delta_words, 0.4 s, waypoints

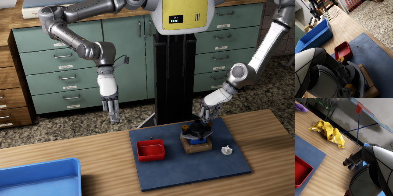R -157 837 1054, 0 100 0, 13 0 -99, 104, tips 9 -10 133, 26 112 135, 7 113 135, -11 43 72. L 226 912 1084, 0 100 -1, 97 0 25, 7, tips 17 -39 134, 26 -62 135, 6 -62 136, -11 -43 72. Base. Camera 1061, -2 59 80, 100 3 0

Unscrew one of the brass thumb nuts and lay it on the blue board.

R down 1 near 1t500500500i500500500r500500500 L right 2 down 1 near 1 tipaway 1 cw 38t500499499i500500500m500500500r500500500 B500500500
